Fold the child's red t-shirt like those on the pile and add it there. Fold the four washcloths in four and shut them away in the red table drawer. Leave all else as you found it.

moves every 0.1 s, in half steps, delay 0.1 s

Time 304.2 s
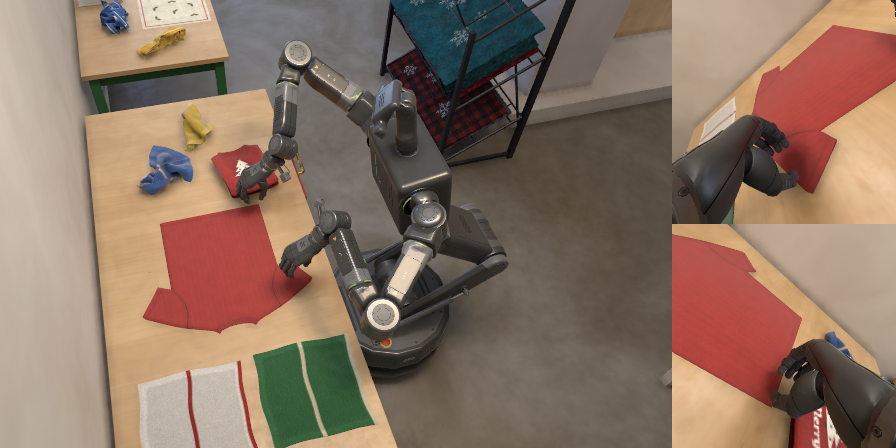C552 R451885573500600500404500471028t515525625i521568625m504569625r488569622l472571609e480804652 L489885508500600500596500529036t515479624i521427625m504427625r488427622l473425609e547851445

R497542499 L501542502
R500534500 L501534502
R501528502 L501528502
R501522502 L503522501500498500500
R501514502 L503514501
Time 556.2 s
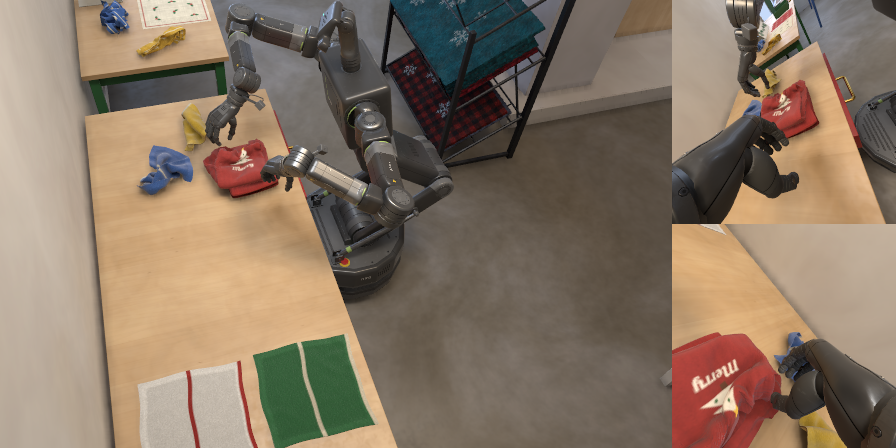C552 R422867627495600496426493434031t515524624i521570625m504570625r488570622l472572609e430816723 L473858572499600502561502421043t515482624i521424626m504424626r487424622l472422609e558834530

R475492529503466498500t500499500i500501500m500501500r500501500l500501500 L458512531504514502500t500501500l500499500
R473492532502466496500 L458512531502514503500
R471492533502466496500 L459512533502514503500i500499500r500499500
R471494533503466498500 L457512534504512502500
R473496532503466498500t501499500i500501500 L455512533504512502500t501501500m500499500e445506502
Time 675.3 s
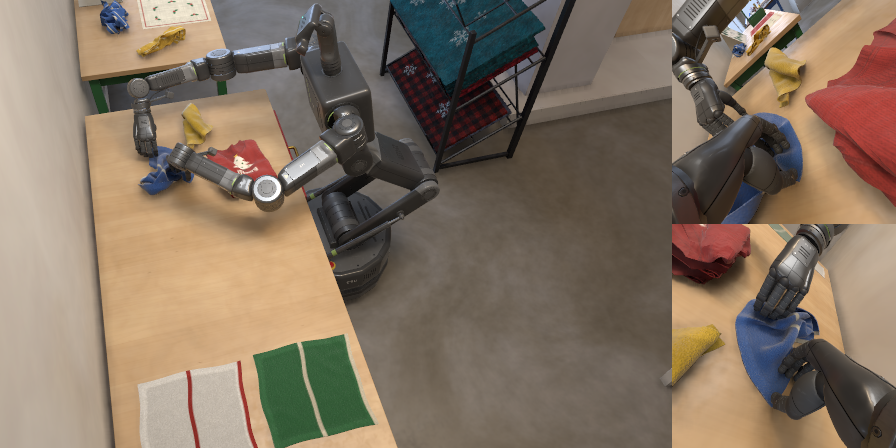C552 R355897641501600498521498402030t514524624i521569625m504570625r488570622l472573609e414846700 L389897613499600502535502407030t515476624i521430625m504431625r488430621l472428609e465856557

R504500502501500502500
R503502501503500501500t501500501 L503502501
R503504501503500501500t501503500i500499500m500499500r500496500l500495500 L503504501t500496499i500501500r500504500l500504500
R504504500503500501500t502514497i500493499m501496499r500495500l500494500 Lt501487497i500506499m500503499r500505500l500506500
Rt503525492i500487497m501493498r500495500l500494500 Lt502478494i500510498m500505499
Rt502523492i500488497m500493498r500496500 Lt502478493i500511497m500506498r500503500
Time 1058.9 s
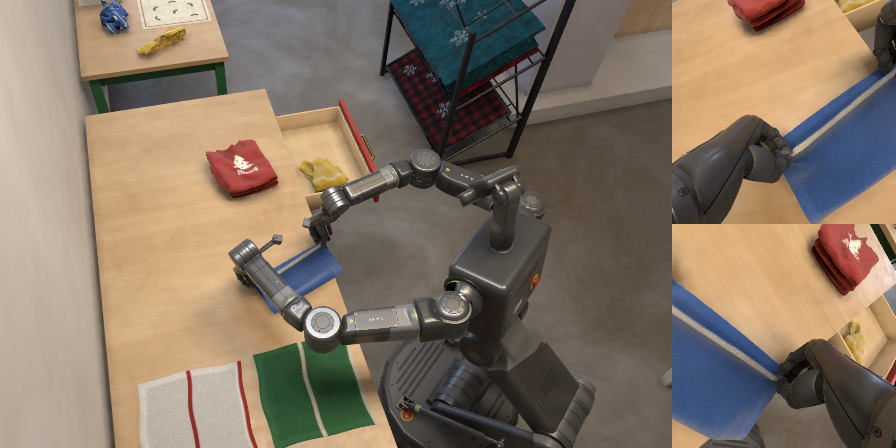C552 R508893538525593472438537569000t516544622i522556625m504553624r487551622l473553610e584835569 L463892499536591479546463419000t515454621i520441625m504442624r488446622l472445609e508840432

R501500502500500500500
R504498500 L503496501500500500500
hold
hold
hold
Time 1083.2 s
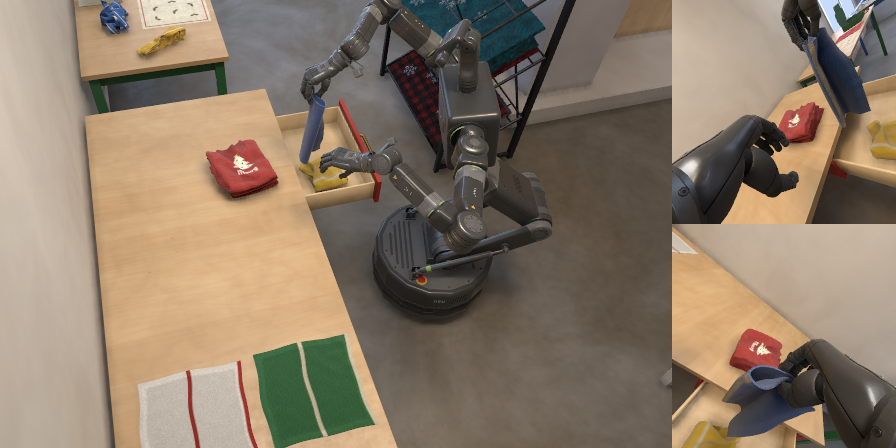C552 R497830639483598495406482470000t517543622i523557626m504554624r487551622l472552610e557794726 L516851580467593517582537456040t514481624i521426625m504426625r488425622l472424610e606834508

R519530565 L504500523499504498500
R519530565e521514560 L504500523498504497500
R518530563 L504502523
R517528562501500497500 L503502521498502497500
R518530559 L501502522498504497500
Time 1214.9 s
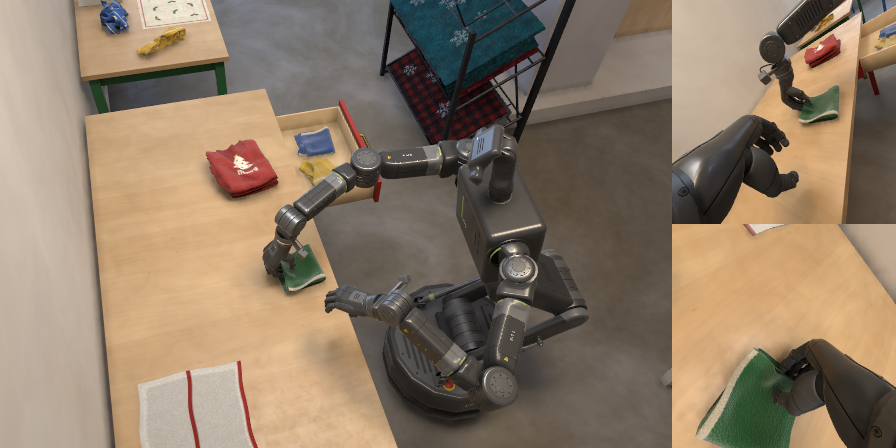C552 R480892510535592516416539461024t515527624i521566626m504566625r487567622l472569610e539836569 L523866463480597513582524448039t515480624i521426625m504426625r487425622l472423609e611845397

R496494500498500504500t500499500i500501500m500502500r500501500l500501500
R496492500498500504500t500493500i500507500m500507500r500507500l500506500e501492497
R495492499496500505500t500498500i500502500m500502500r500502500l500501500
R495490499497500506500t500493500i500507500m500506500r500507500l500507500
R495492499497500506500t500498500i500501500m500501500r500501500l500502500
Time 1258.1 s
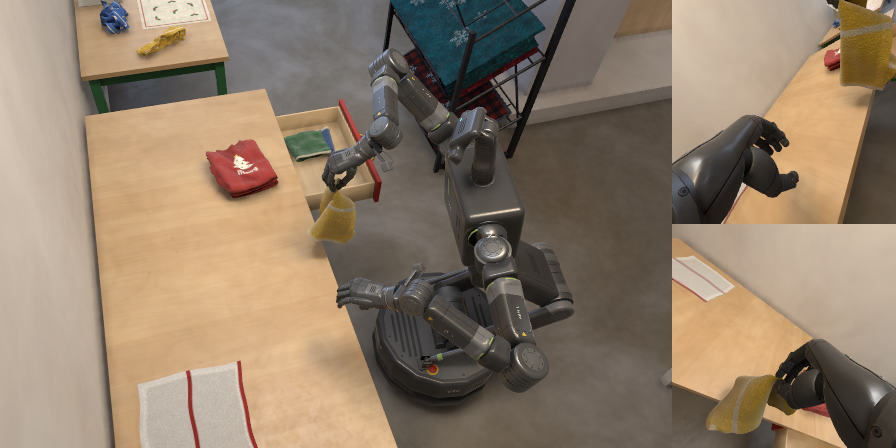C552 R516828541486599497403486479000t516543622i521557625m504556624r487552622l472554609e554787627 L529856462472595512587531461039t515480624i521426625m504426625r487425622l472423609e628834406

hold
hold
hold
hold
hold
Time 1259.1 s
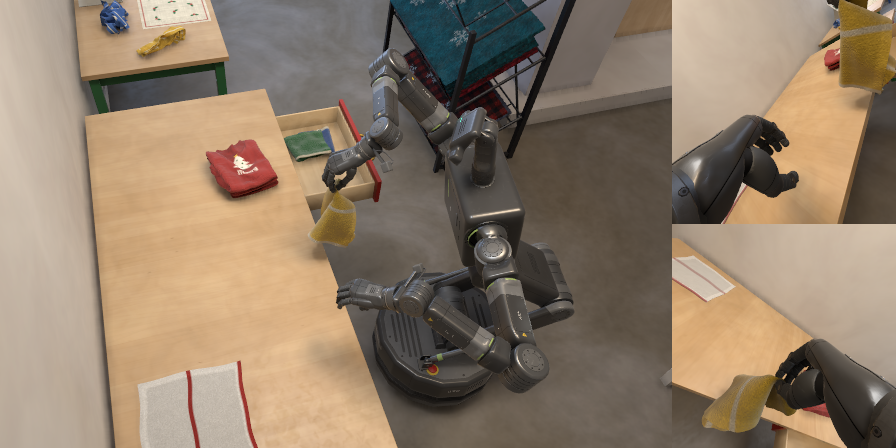C552 R516828541486599497403486480000t516543622i521557625m504556624r487552622l472554609e554787627 L529856462472595512587531461039t515480624i521426625m504426625r487425622l472423609e628834406

hold
hold
hold
hold
hold
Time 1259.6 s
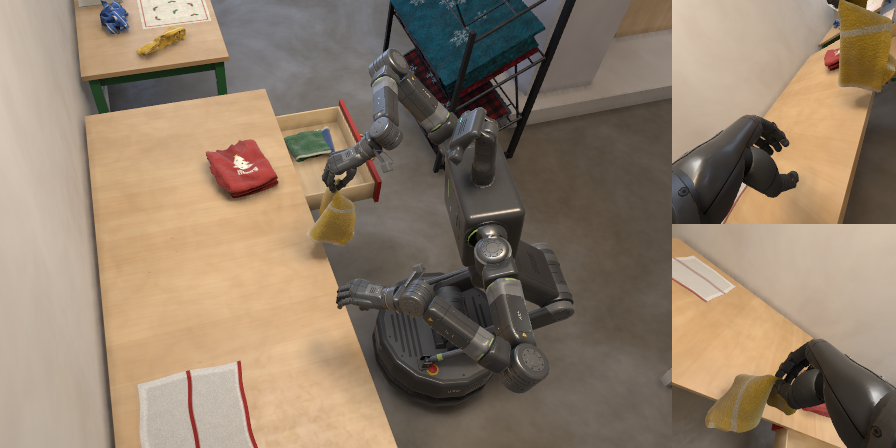C552 R516828541486599497403486480000t516543622i521557625m504556624r487552622l472554609e554787627 L529856462472595512587531461039t515480624i521426625m504426625r487425622l472423609e628834406

R508512507500502500500 L500498504
R515528514500506500500 L500500507
R520548523500510500500 L495502512500502500500
R522560526500514500500 L495504515500504500500
R523568524500516500500 L493506516500504500500
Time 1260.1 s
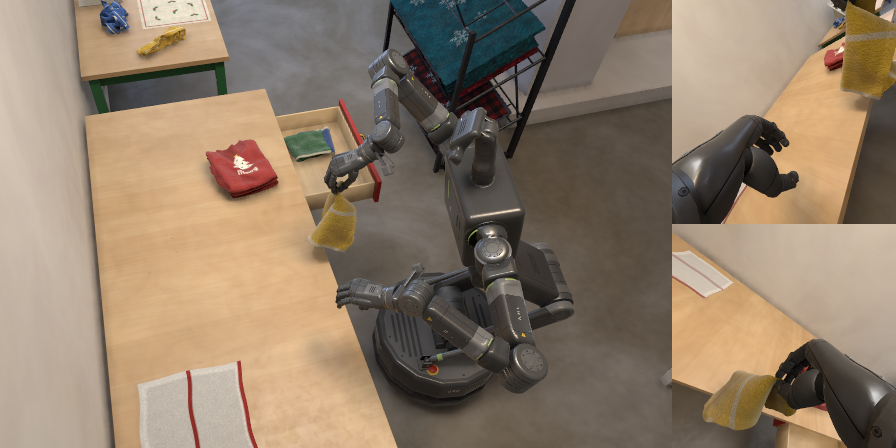C552 R518833543486599498402486483000t516543622i521557625m504556624r487552622l472554609e554788628 L529856463472595513587531461039t515480624i521426625m504426625r487425622l472423609e627835406

R518568519500516500500e490510494 L494506517
R514568515500516500500e486510485 L494504517500502500500
R511570510500514500500e482514481 L494504517500504500500
R506570506500512500500e476520479 L493504516500504500500
R499572503500510500500e472526477 L494506517500504500500
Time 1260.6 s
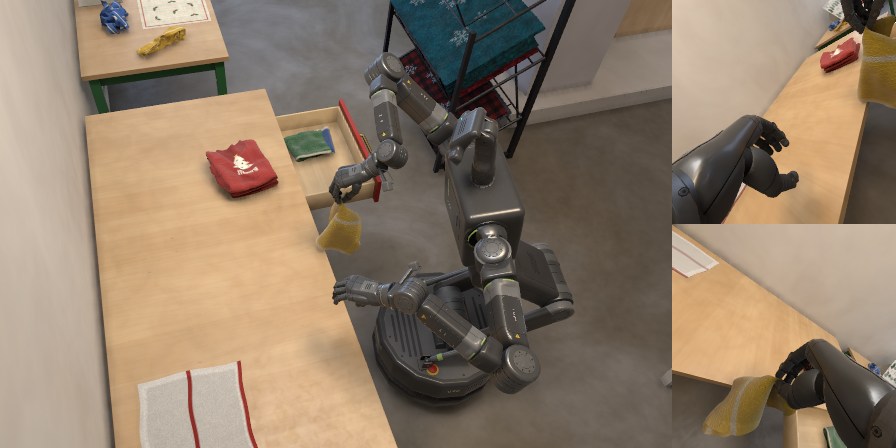C552 R522851547486599499401486496000t516543622i521557625m504556624r487552622l472554609e550791627 L527858467472595513586531458039t515480624i521426625m504426625r487425622l472423609e623836406

R493572500500508500500e470532476 L494504517
R489572497500506500500e472530472 L494504517500504500500
R486570496500506500500 L492506518
R483564494500506500500 L494506517500504500500
R480554493 L494504517
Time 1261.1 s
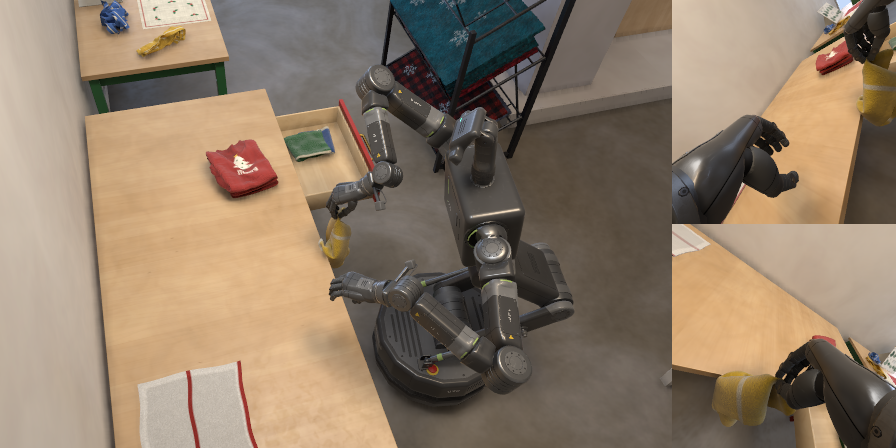C552 R519870546486599501401486503000t516543622i521557625m504556624r487552622l472554609e542800619 L524860471473595515584531456039t515480624i521426625m504426625r487425622l472423609e618838406

R478544494 L494504517499504503500
R473538493498502501500 L493504516
R467536491 L495504515500502500500
R463532489e487520482 L495504515500502500500
R461528488 L495504515500502500500
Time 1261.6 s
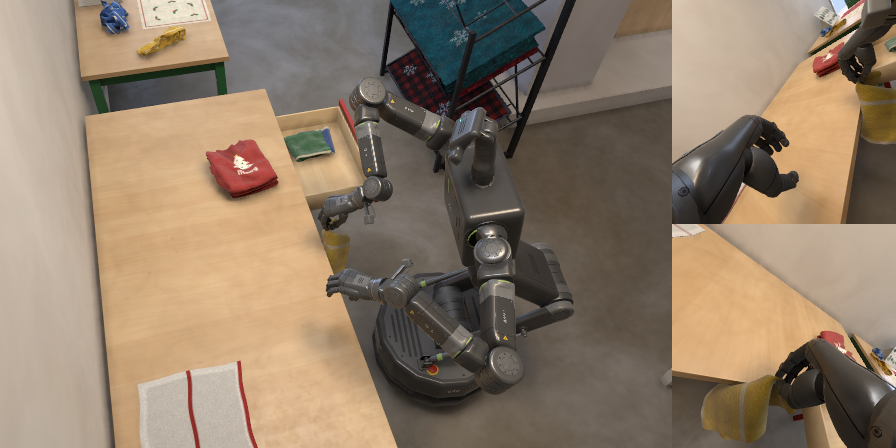C552 R513881544486599501401486505000t516543622i521557625m504556624r487552622l472554609e539807616 L523862474473595515583531454039t515480624i521426625m504426625r487425622l472423609e615839407

R458522487 L495502515500504500500
R457518486 L496502514
R457512486 L496502514
R458508487 L497502511500502500500
R460502486501498502500e495506484 L497502511
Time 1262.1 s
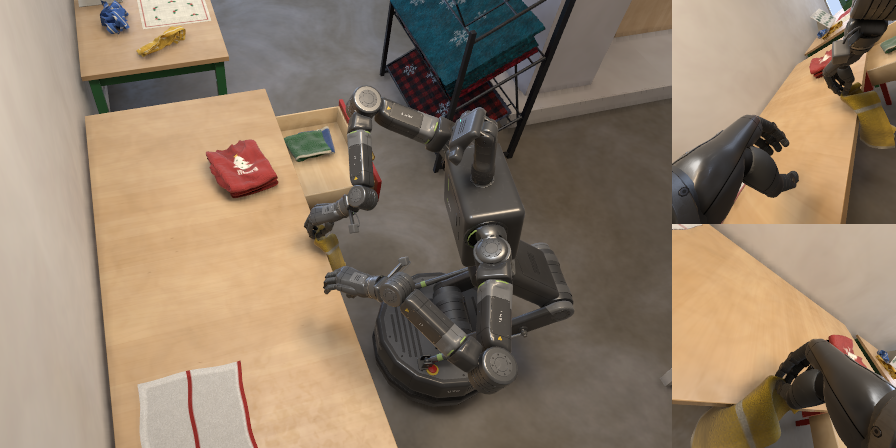C552 R502887540487599501401487505000t516543622i521557625m504556624r487552622l472554609e536812612 L521863477473595516582531452039t515480624i521426625m504426625r487425622l472423609e611841407

R461500488e496504486 L497502511
R461500488499496503500e496506486 L497502511500502500500
R461500488e496510489 L497502511
R460500486499496503500e494512482 L497502511
R460498486e495510484 L497500511
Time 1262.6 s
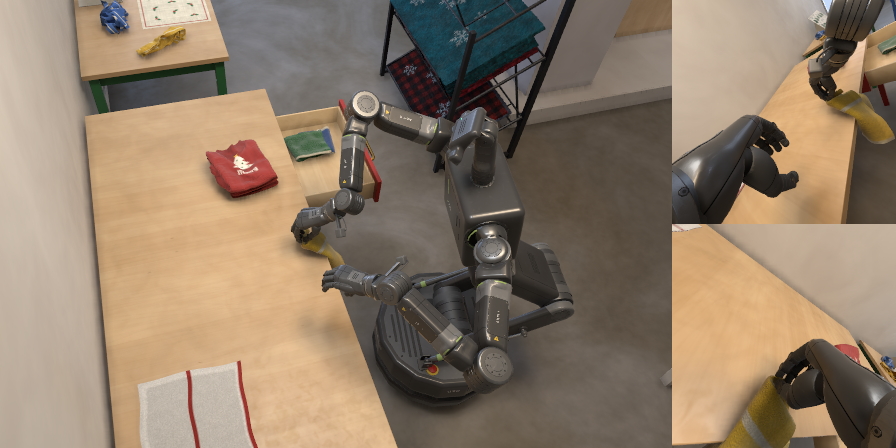C552 R492888537486599501401486503000t516543622i521557625m504556624r487552622l472554609e535813609 L520864479474595516581531451039t515480624i521426625m504426625r487425622l472423609e609842408

R460500486499498503500e495510484 L498500508498502501500
R460498486499498503500 L498498508
R461500488 L498502508500502500500
R459498489499498503500 L498500508
R458498487 L500500507500502500500
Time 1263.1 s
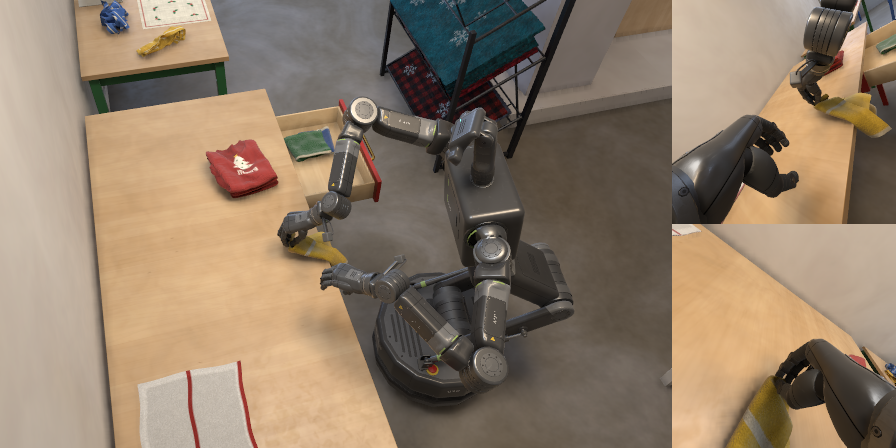C552 R482888534484599501401484501000t516543622i521557625m504556624r487552622l472554609e534816605 L519865481474595516581531450039t515480624i521426625m504426625r487425622l472423609e607843408

R459498485499496503500 L500500507
R460498486e498510476 L500500507
R461498488e498510476 L500500507500502500500
R466498490498498501500e497512479
R475498494e497510483 L500500504
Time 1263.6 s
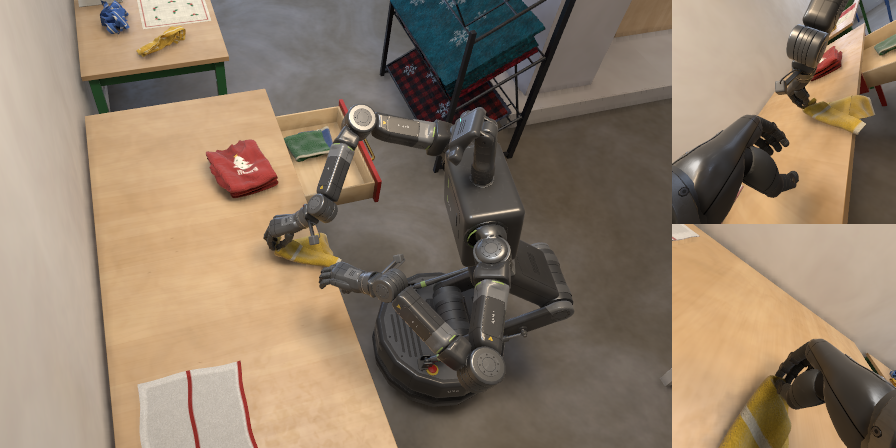C552 R471888530483599500401483499000t516543622i521557625m504556624r487552622l472554609e533819600 L518865482474595516580531449039t515480624i521426625m504426625r487425622l472423609e605843409

R486496496
hold
hold
hold
hold
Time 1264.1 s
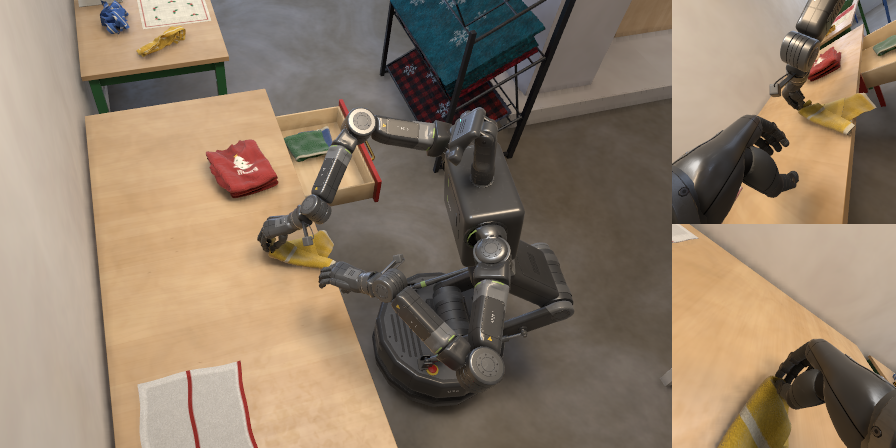C552 R468888529483599499401483498000t516543622i521557625m504556624r487552622l472554609e533820598 L518866482474595517580531448039t515480624i521426625m504426625r487425622l472423609e605843409

hold
hold
hold
R501498502
R492500498
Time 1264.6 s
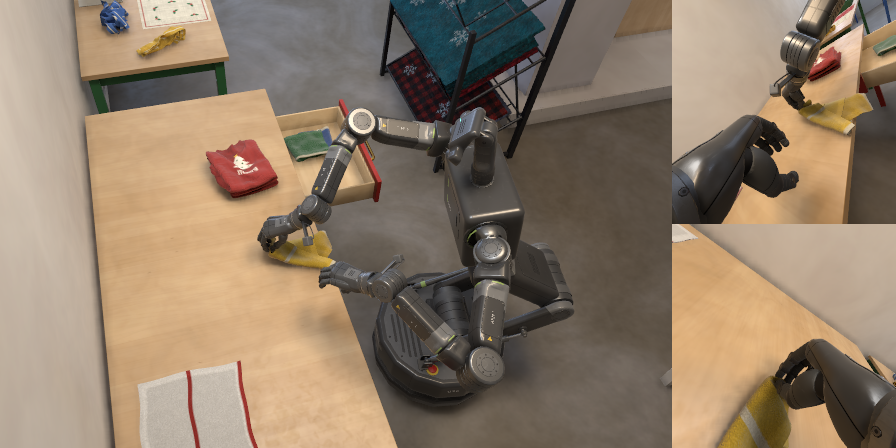C552 R468888529483599499401483498000t516543622i521557625m504556624r487552622l472554609e533820598 L518866482474595517580531448039t515480624i521426625m504426625r487425622l472423609e605843409

R481502495
R474504492
R477504493
R480504493
R482502497
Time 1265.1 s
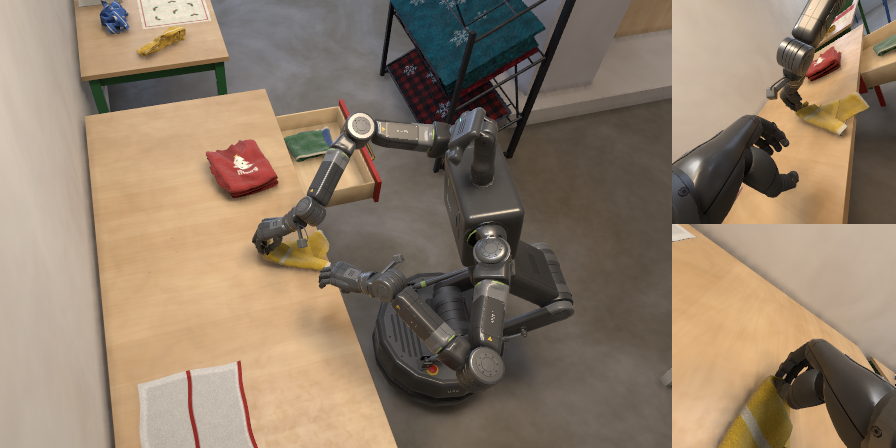C552 R463890527483599500401483498000t516543622i521557625m504556624r487552622l472554609e533823594 L518866482474595517580531448039t515480624i521426625m504426625r487425622l472423609e605843409

R486502496
R492500498
Rt501509497i499491497m500498500r500501500l500501500
Rt500498501i499498500m500502501r500506500l500506500
Rt499490502i500503500m500505501r500508499l500508500
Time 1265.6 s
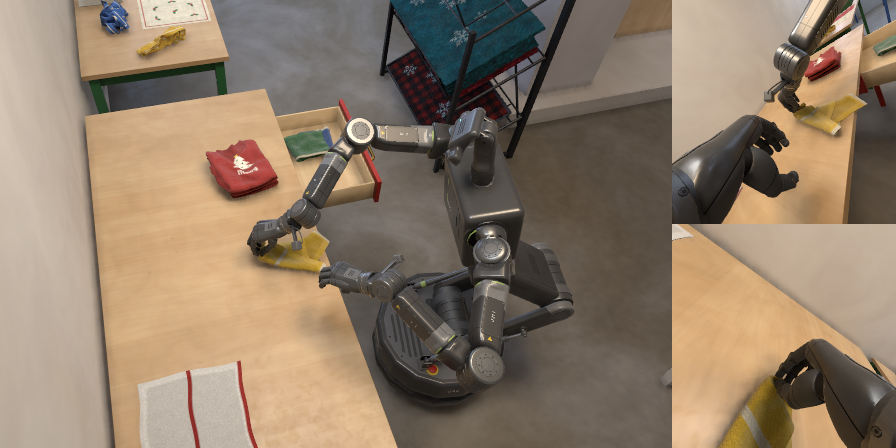C552 R460890526483599499401483498000t516543622i521557625m504556624r487553622l472555609e533825593 L518866482474595517580531448039t515480624i521426625m504426625r487425622l472423609e605843409

Rt499489502i500504500m500506501r500508500
Rt500490502l500504500
Rt500495501r500503500l500503500
Rt500496500i500503500m500503500r500504500l500504500
Ri500503500
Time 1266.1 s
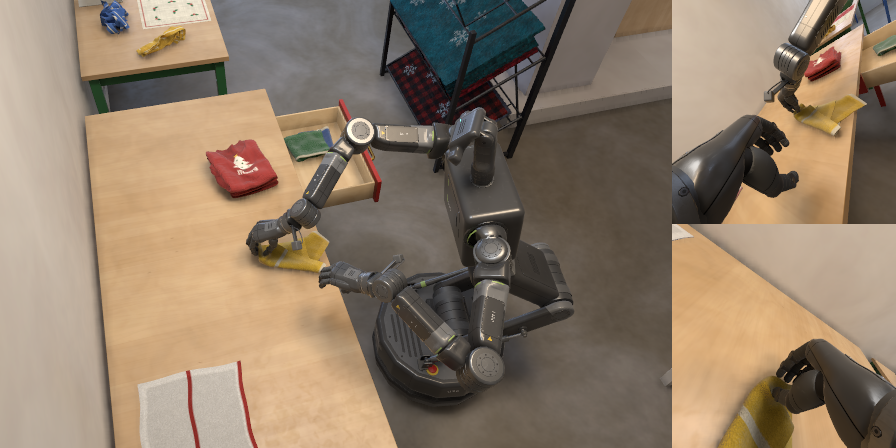C552 R460890526483599499401483498015t515531625i521561625m504562625r487562622l473563609e533825593 L518866482474595517580531448039t515480624i521426625m504426625r487425622l472423609e605843409

hold
Rt500498500i500502500m500502500r500502500l500502500
Rt500497500i500504500m500504500r500503500l500504500
Ri500503500
hold
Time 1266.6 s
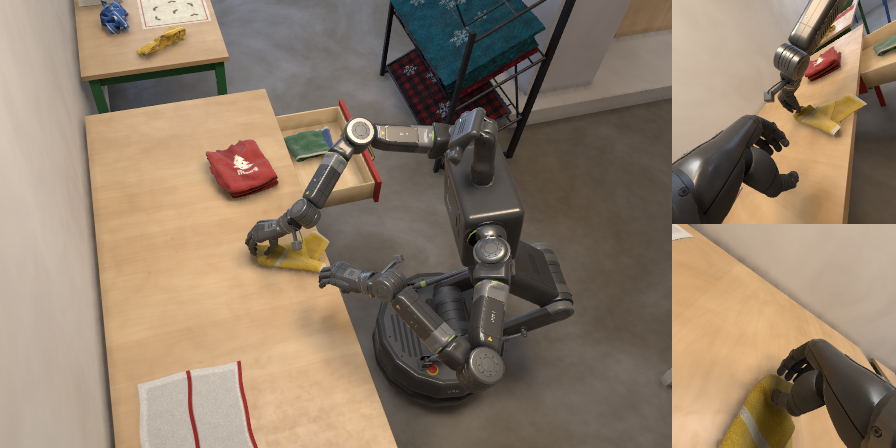C552 R460890526483599499401483498024t515528624i521566625m504567625r487567622l473569609e533825593 L518866482474595517580531448039t515480624i521426625m504426625r487425622l472423609e605843409

Rt500498500i500502500m500502500r500502500l500502500
Rt500496500i500504500m500503500r500504500l500504500
R501496502l500503500
hold
Rt500497500i500502500m500502500r500502500l500502500
R504496502t500496500i500503500m500504500r500503500l500504500
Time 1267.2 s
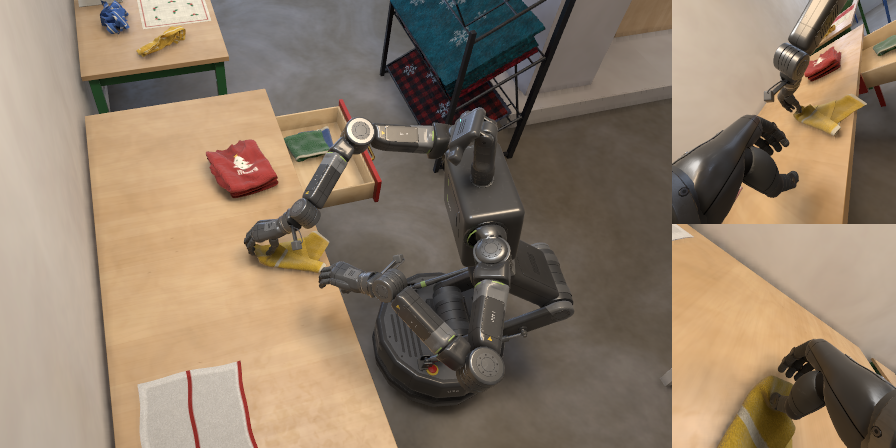C552 R460890526483599499401483498033t515523624i521571625m504571625r487572622l473573609e533825593 L518866482474595517580531448039t515480624i521426625m504426625r487425622l472423609e605843409

hold
hold
R501494502501498502500
R501486506501494502500
R503472510499490503500
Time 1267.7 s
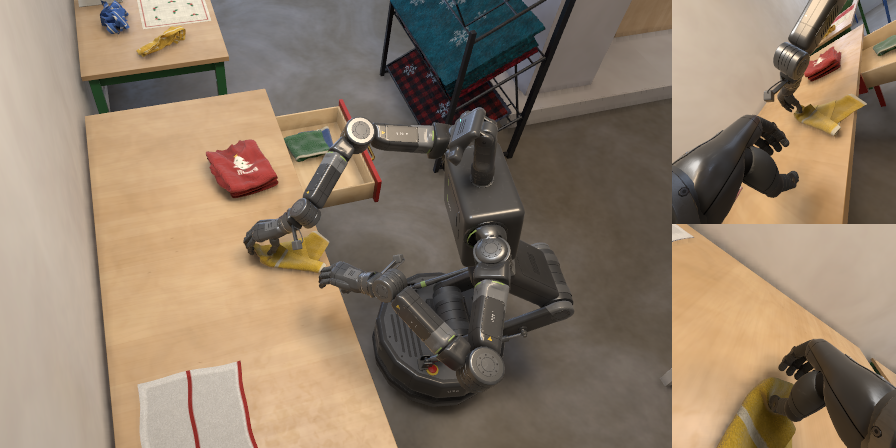C552 R460890526483598500402483498039t515520624i521574625m504574625r487574622l473577609e533824593 L518866482474595517580531448039t515480624i521426625m504426625r487425622l472423609e605843409

R503456517499488503500
R505444520499486503500e506464534
R505438525499486503500
R507442528499486505500m500499500l500499500
R508448530499484505500
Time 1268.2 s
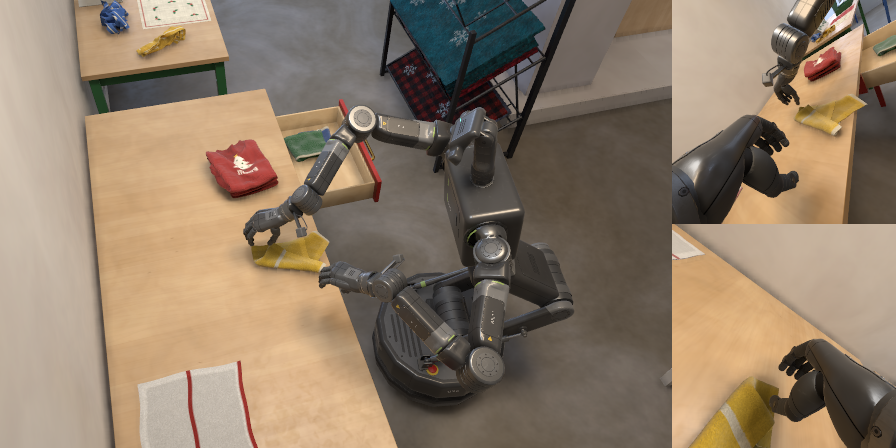C552 R460880529480598498403480488040t515520624i521574625m504575625r487574622l473577609e534818600 L518866482474595517580531448039t515480624i521426625m504426625r487425622l472423609e605843409

R511454535499482505500t500501500i500499500r500499500
R513458539497482506500
R518460543496482509500t501500500l500499500
R521460548496482509500t500501500m500499500e522478570
R524462553497482506500t501500500m501500500r500499500
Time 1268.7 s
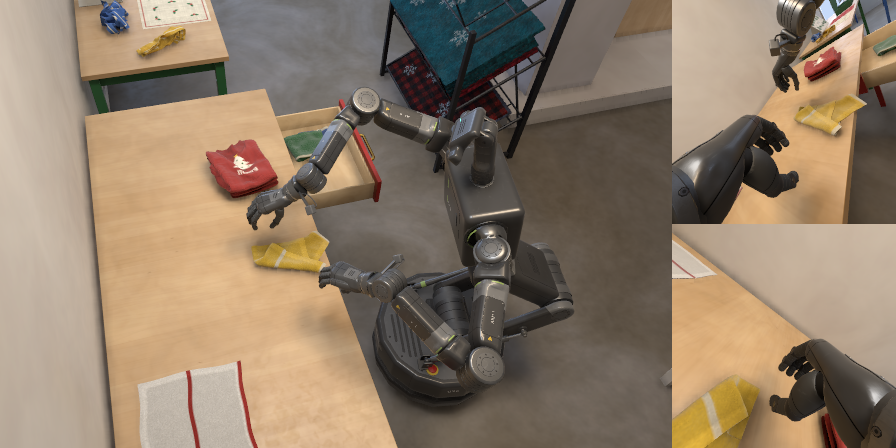C552 R463868538475596492407473473038t515520624i521573625m504574625r487574622l473576609e538812619 L518866482474595517580531448039t515480624i521426625m504426625r487425622l472423609e605843409

R527464558497482506500t500505500i500497500m500499500
R529468562497482506500t500501500i500499500m500499500l500499500
R532468567498482508500t500505500i500497500m500498500
R531472565500482507500t500499500i500501500m500499500
R523480544499488505500
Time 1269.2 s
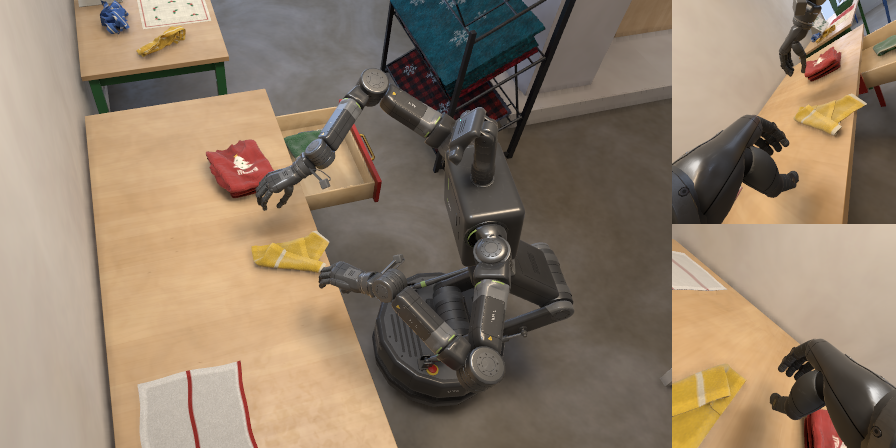C552 R469860551471595486414468462034t515523624i521571625m504572625r487573622l473575609e544810635 L518866482474595517580531448039t515480624i521426625m504426625r487425622l472423609e605843409

Ri500501500
hold
hold
hold
B498497500
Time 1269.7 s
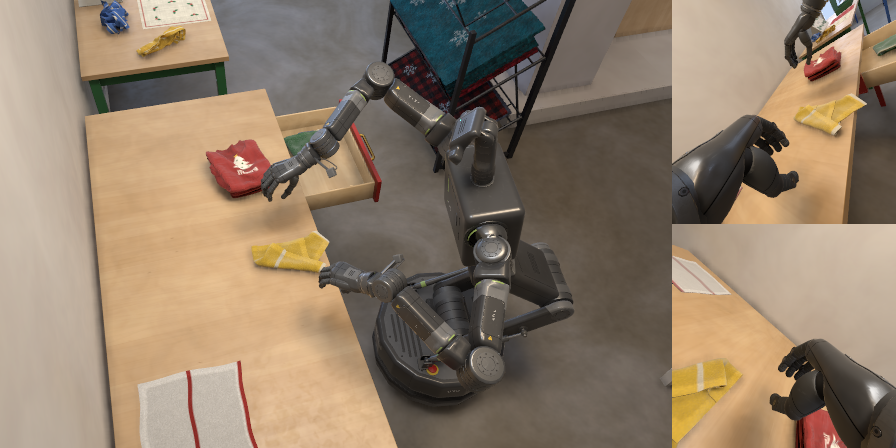C552 R471858556469594484417465457035t515522624i521572625m504572625r487573622l473575609e548810641 L518866482474595517580531448039t515480624i521426625m504426625r487425622l472423609e605843409

B494488500
B488475499
B482462499
B476452498
B473446499
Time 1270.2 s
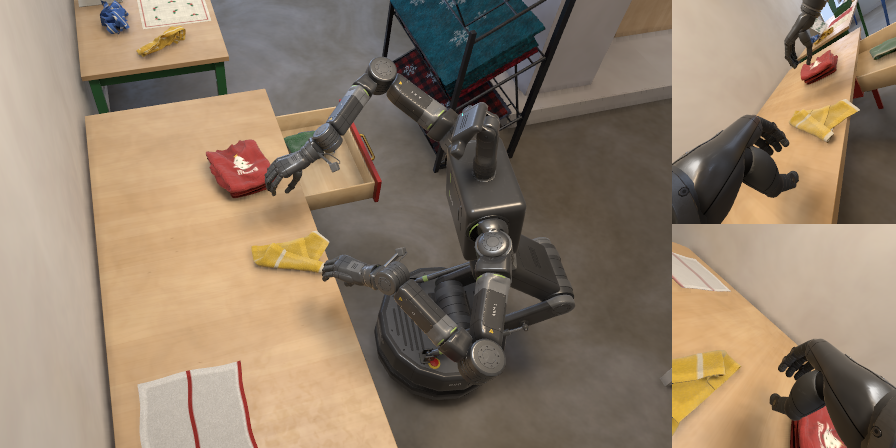C552 R476858569469594485416466457035t515522624i521572625m504572625r487573622l473575609e555810658 L522866495474595517580531448039t515480624i521426625m504426625r487425622l472423609e610843424

B473445498
B474448499
B477454499
R500500496 B481462499
B487474499
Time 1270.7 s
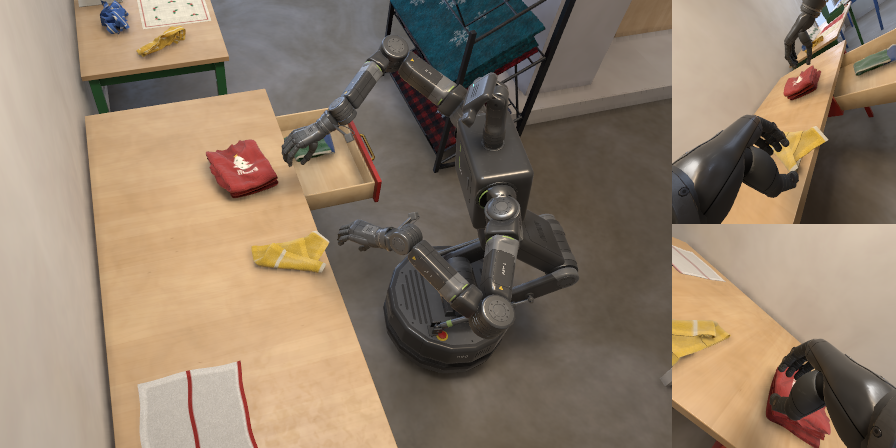C552 R486858596469594484416465458035t515522624i521572625m504572625r487573622l473575609e563810680 L532865522474595516580531448039t515480624i521426625m504426625r487425622l472423609e619843447

B494487499
hold
hold
hold
hold
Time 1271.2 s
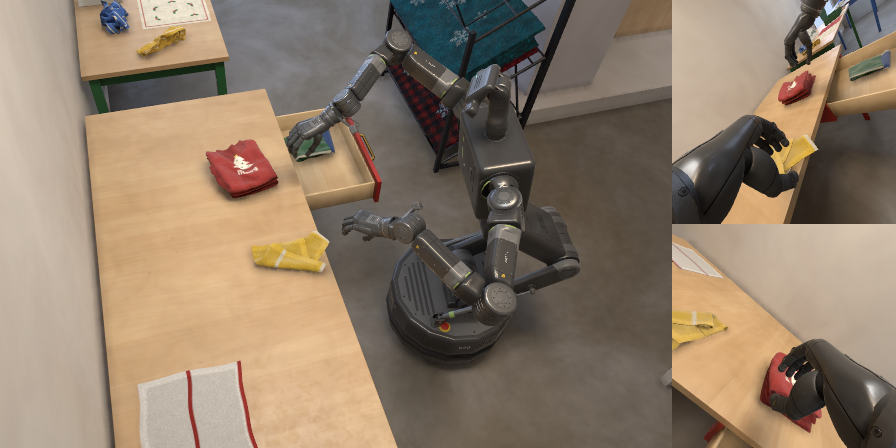C552 R489858603469594485416466458035t515522624i521572625m504572625r487573622l473575609e566810688 L535866529474595517580531448039t515480624i521426625m504426625r487425622l472423609e621843455

hold
hold
hold
hold
hold
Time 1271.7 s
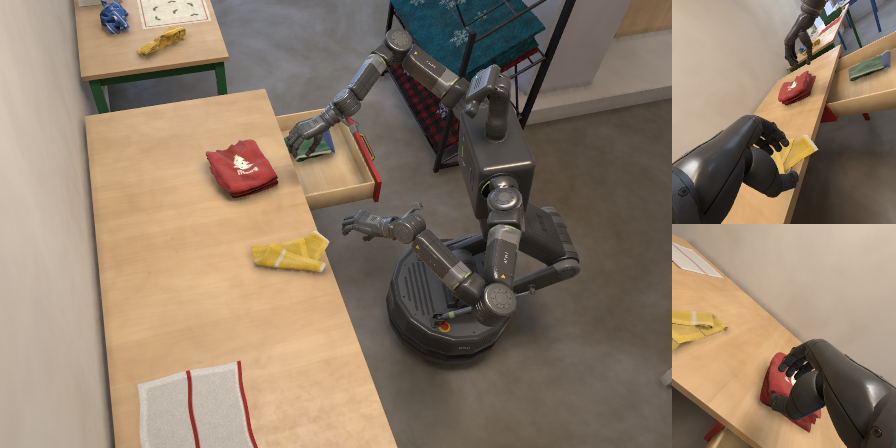C552 R489858604469594485416465458035t515522624i521572625m504572625r487573622l473575609e566810688 L535866529474595517579531448039t515480624i521426625m504426625r487425622l472423609e621843455

hold
R503498501500498500500 L501504506500496504500
R504498500 L500510512503490510500i500501500r500501500
R509498499498496501500 L498522520506482515500
R511498498499494503500 L496526525507478519500t500499500l500501500
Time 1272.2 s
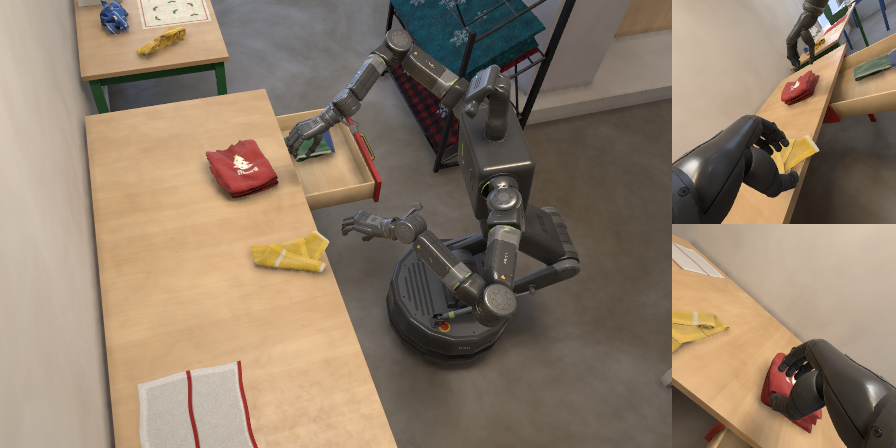C552 R489858604469594484416466457035t515522624i521572625m504572625r487573622l473575609e566810688 L534867531470594517580535452039t515480624i521426625m504426625r487425622l472423609e622844455

R511498498499492503500 L497532530509478523500m500501500
R510498497499492503500 L497532530509478523500m500499500r500501500
R510498497498492501500 L496534528509476523500m500501500
R510498497498492501500 L493532527507476524500m500499500
R511498498498492501500 L493534527508476525500t501495500i500502500m500501500
